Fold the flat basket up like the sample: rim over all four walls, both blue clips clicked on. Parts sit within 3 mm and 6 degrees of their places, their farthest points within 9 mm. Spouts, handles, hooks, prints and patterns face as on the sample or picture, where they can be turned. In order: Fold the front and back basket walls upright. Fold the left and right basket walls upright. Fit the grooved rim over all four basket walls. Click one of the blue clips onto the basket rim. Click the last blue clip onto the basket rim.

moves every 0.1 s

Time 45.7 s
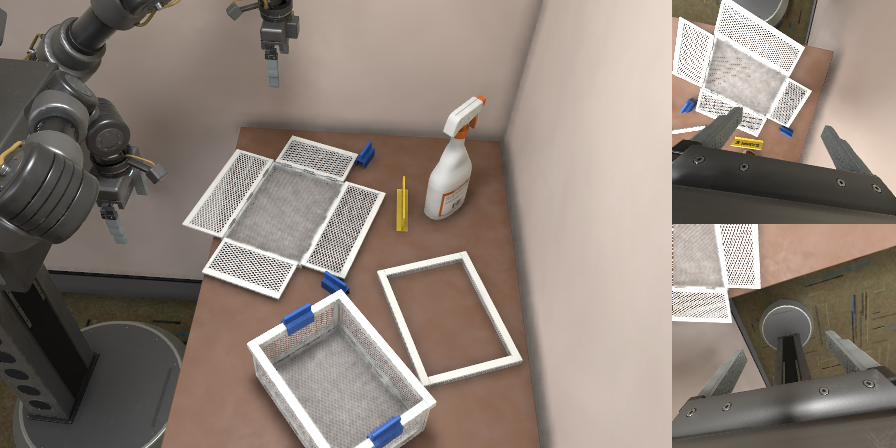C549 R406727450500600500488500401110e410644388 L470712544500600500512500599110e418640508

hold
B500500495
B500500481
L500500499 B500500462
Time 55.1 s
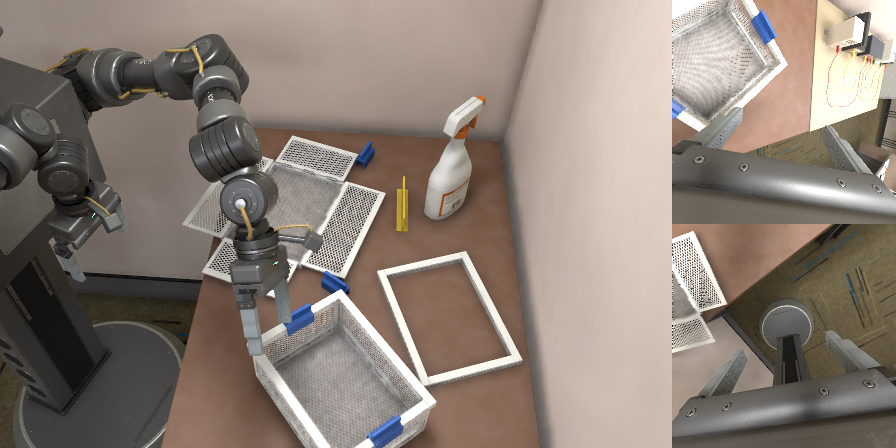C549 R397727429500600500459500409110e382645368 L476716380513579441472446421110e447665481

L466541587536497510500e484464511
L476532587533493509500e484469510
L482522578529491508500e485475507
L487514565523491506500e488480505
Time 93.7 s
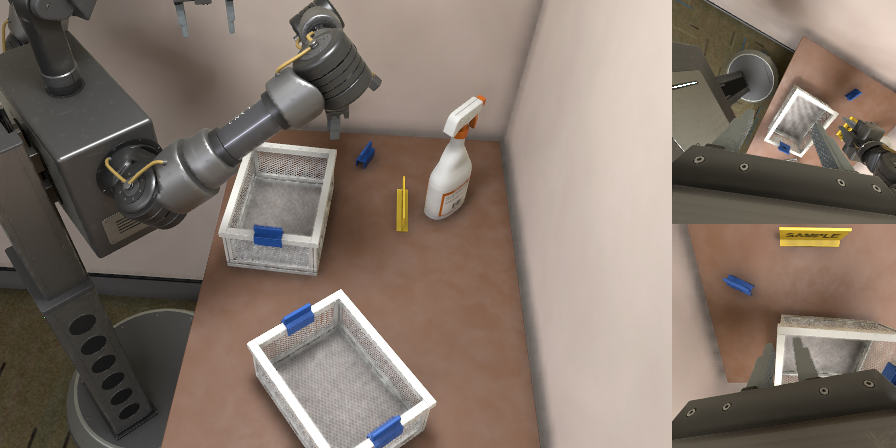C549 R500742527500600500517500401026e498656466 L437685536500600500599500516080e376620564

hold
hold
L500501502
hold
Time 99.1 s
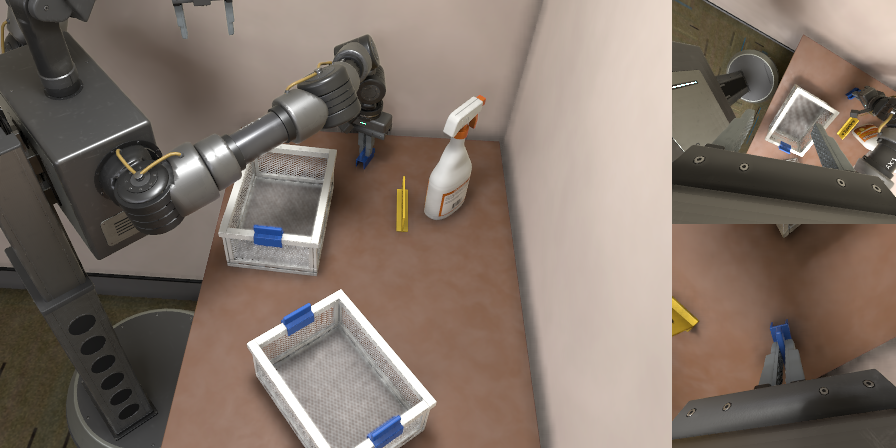C549 R521782552501600500412500547006e497693497 L437684534500600500599500516080e376620563

R500500500500500500505
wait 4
R500490499 L491499501
R499480499500501500500 L482497502
R495469497500507500500 L476496503
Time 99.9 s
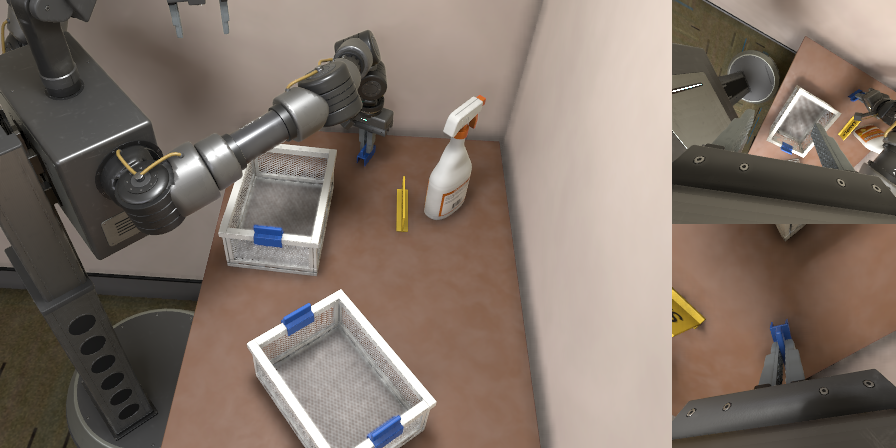C549 R521779552501600501412500547006e498691497 L434684535500600500599500516080e374620565

R488466496500513500500e501475491 L477496503
R486462494500517500500e501471488 L485498502
R485462492500519501500e499468487 L494499500
R485463492500520501500e496466488
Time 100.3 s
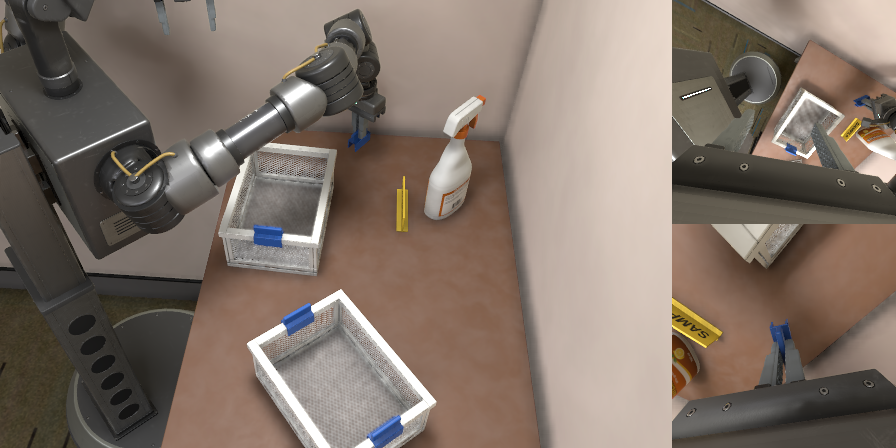C549 R515763550500600501425500566006e498681492 L428683536500600500599500516080e370619569

R485463492500521501500e494465488
R483463492500521500500e494467488
R481464492500521500500e493468488
R478470491500520500500e493471487
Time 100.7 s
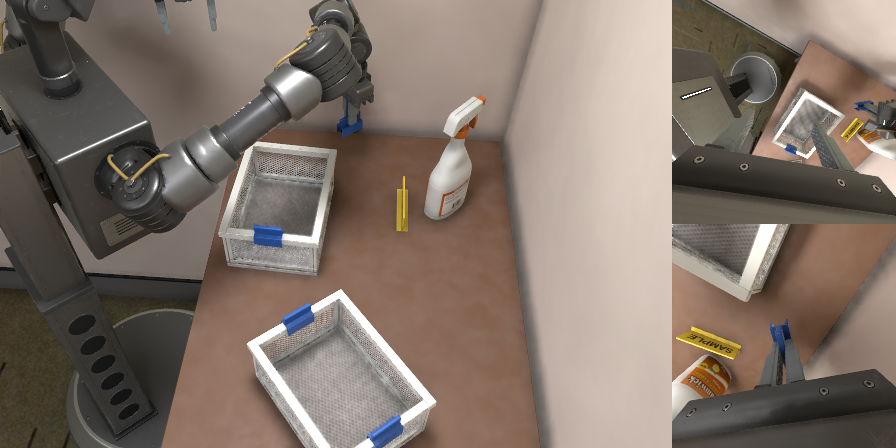C549 R510751547501600501443500582006e496668487 L428683536500600500599500516080e370619569

R476476489500520501500e494474486
R472484486500520501500e498482484 L500500500
R468490484500521501500e500485484
R465497483500521500500e500488485
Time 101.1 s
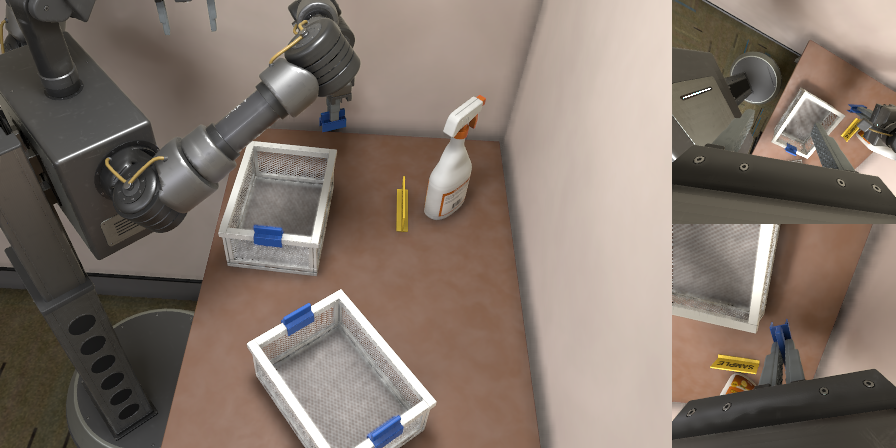C549 R500744542501600501467500594006e495660481 L428683536500600500599500516080e370619569

R463501483500521501500e502492487
R463505483500521501500
R464507484500520501500
R467510485499519500500
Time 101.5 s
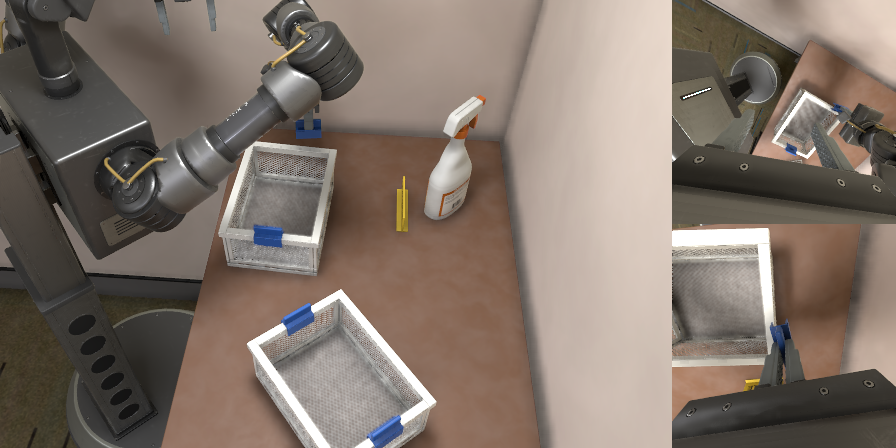C549 R484746535501600501496499600006e496658477 L428683536500600500599500516080e370619569

R471510486499517501500
R477509489500513501500
R484506493500510501500
R491503496
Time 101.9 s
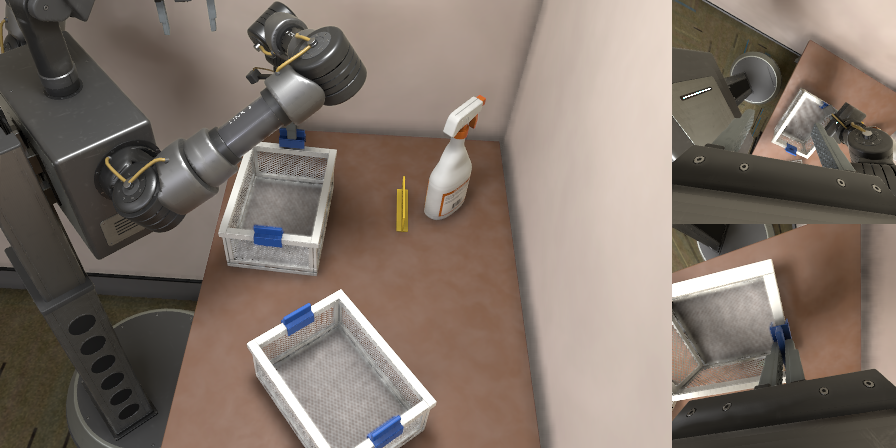C549 R476749532500600500513500599006e497661476 L428683536500600500599500516080e370619569

hold
R499500500500500500500
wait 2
R500504500
R500508501
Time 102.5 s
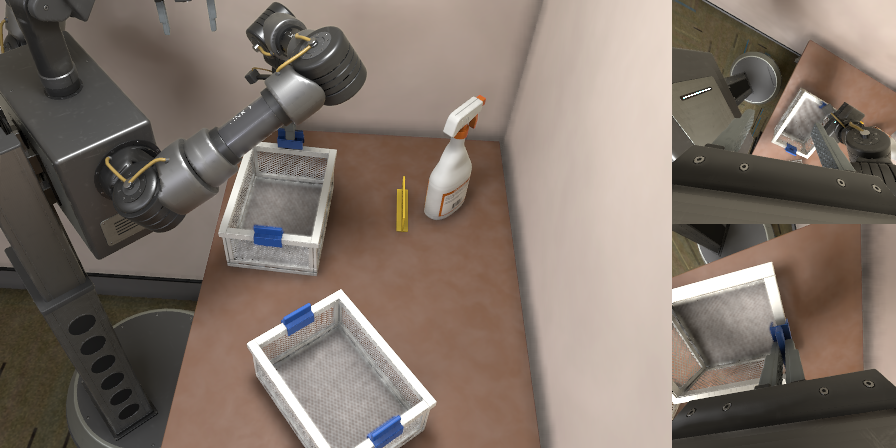C549 R476749531500600500514500599006e497661476 L428683536500600500599500516080e370619569

R500512501
R501512501
R500513500
R500514499
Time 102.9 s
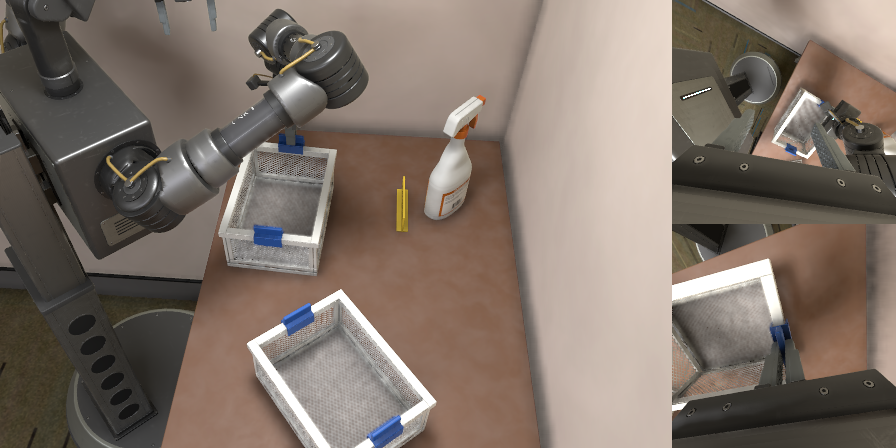C549 R476754532500600500514500599006e499664478 L428683536500600500599500516080e370619569

R500514500
R500513500
R500514500
R500518500
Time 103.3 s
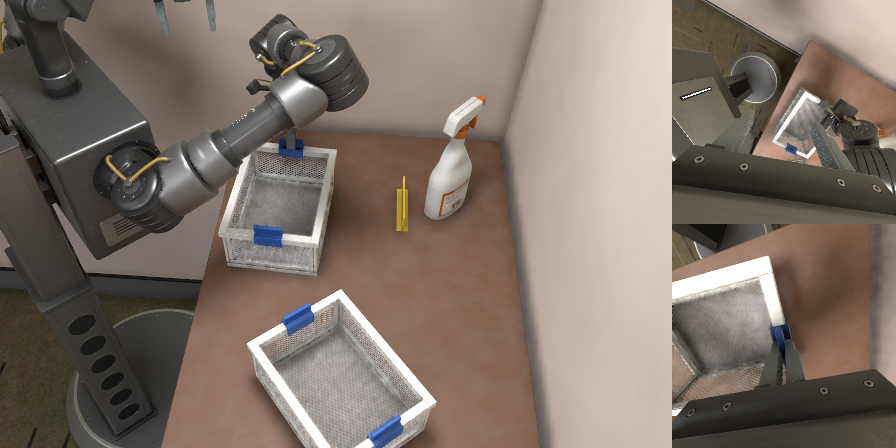C549 R476757532500600500514500599006e499666479 L428683535500600500599500516080e370619569

hold
hold
R500514500
R500509500e500502501
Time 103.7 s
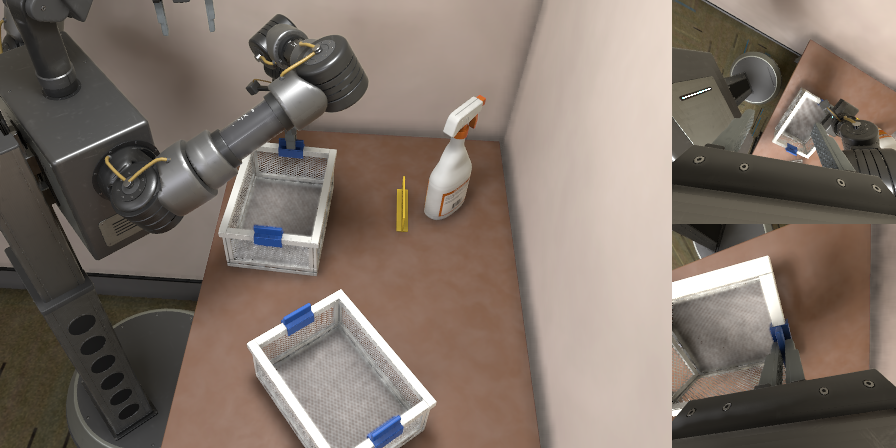C549 R476757531501600500514499599006e499666479 L428683535500600500599500516080e370619569

R500504500
R500500500
R500498500
R500496500
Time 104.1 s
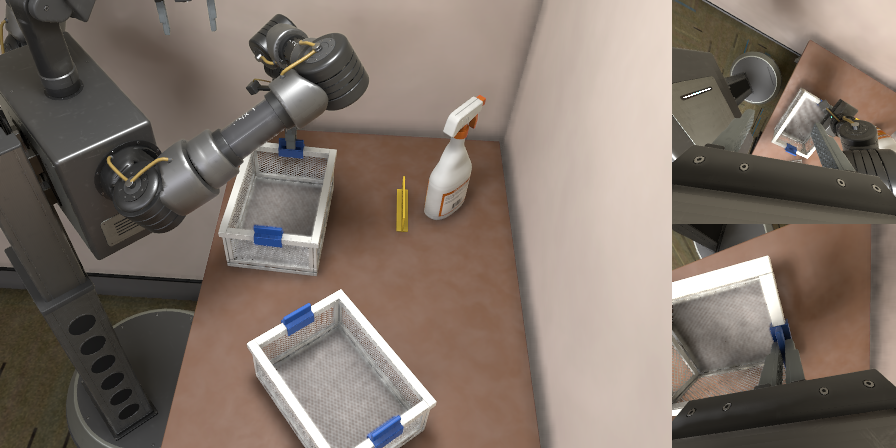C549 R476756532500600500514500599006e499665479 L428683536500600500599500516080e370619569

hold
hold
hold
hold
R500502501
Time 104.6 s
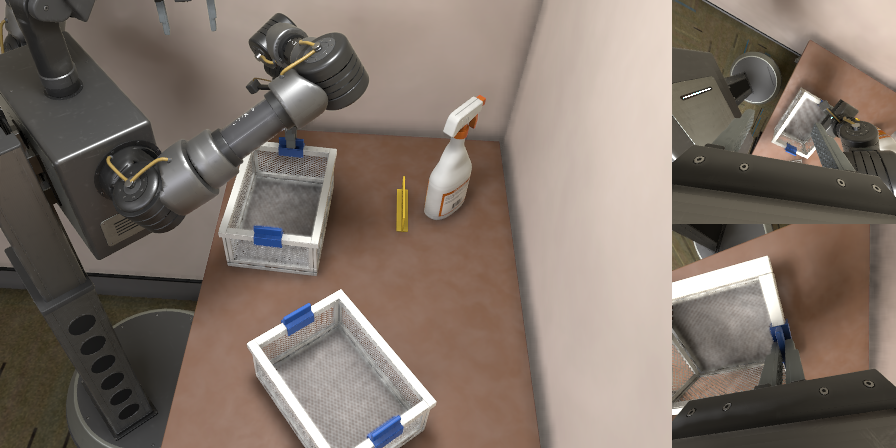C549 R476756531500600500514499599006e499665478 L428683536500600500599500516080e370619569

R500505501500500501514
R500505500
hold
hold
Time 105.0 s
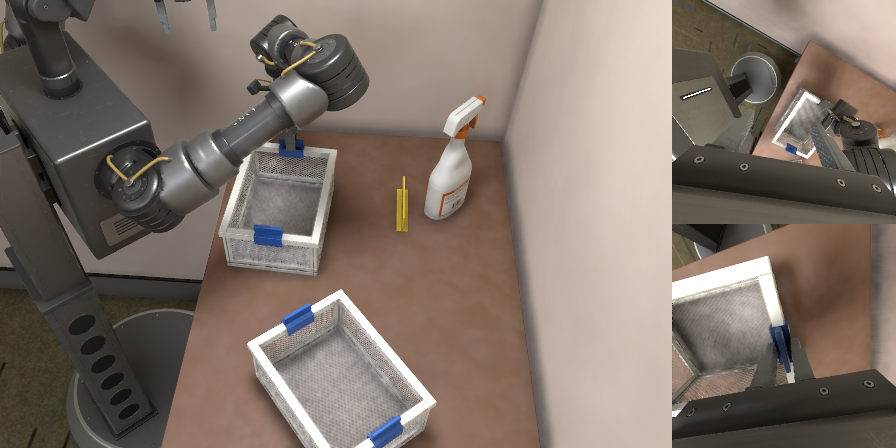C549 R476757532500600500514500599020e499666478 L428683536500600500599500516080e370619569

R500500500
R500492500
R500480499500500500540
R499465493500500500540
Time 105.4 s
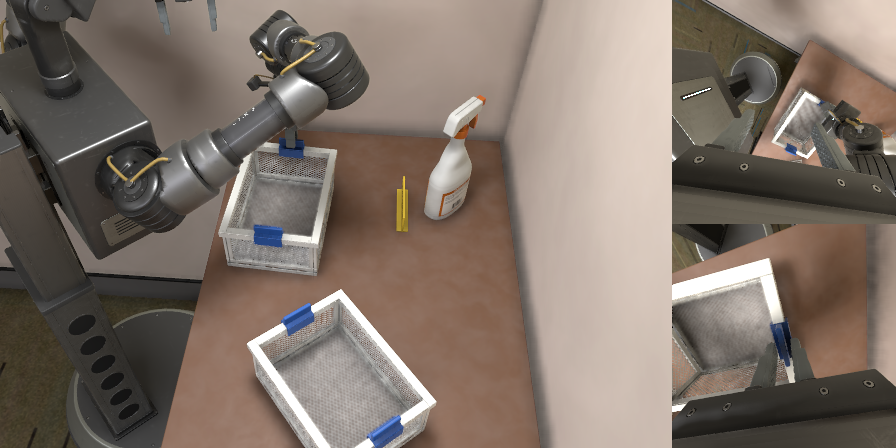C549 R476752532499600501514500599020e499664478 L428683536500600500599500516080e370619569

R497455487500500500540
R497452482500500499540e485461474
R497454481499500499540e481459473
R498463484e483467477
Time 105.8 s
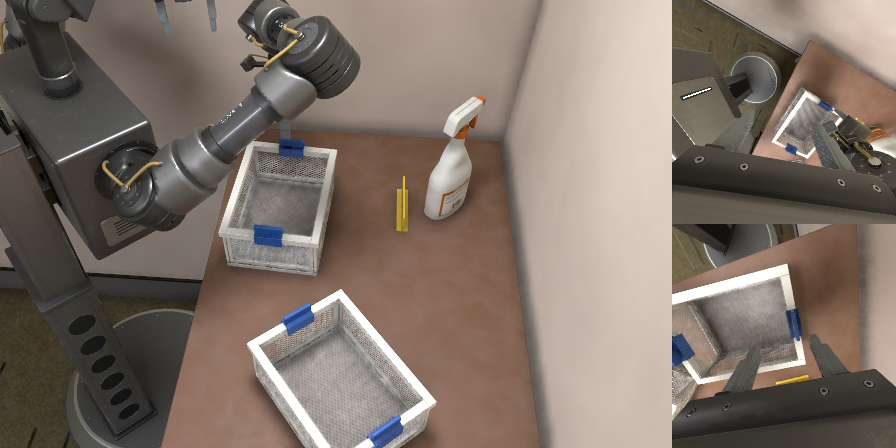C549 R475735525501600500514500599074e494651468 L428683535500600500599500516080e370619569

R498474489e490481484
R499487494
hold
hold
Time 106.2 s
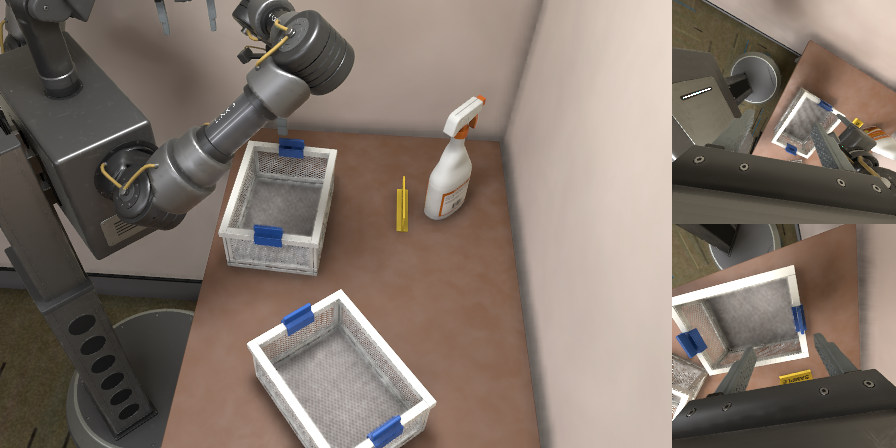C549 R475730523500600500514500599080e491646464 L428683536500600500599500516080e370619569

hold
hold
hold
hold
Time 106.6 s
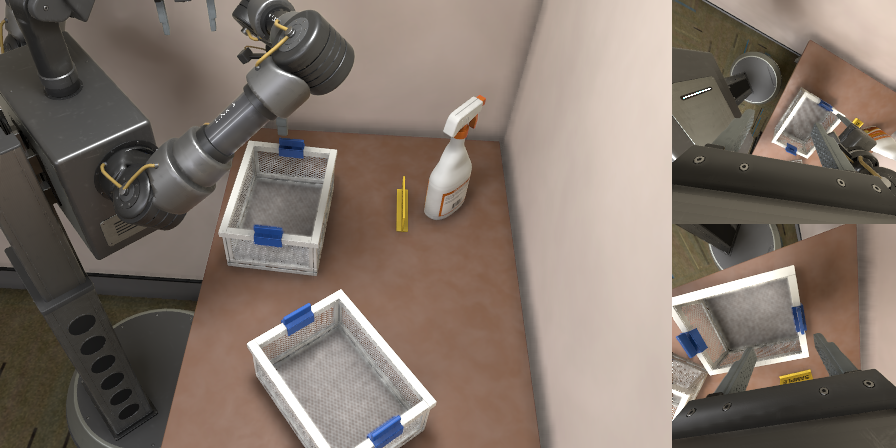C549 R474730523500600500514500599080e491646464 L428683536500600500599500516080e370619569

hold
hold
hold
hold
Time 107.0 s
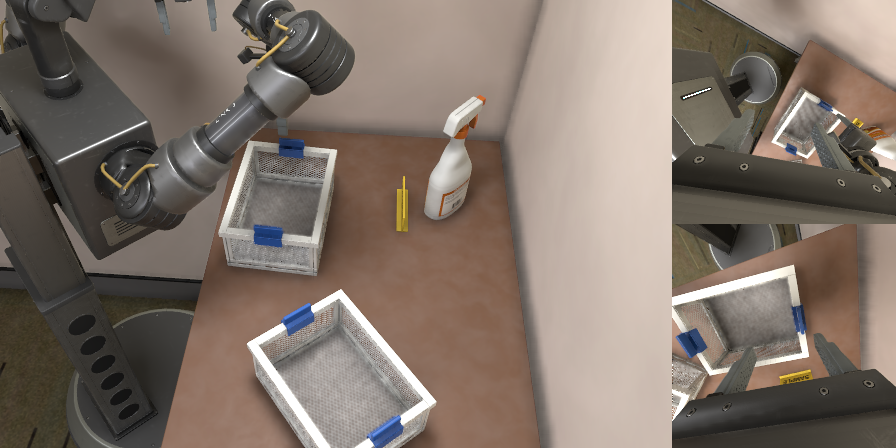C549 R475730523500600500514500599080e491646464 L428683536500600500599500516080e370619569

hold
hold
hold
hold
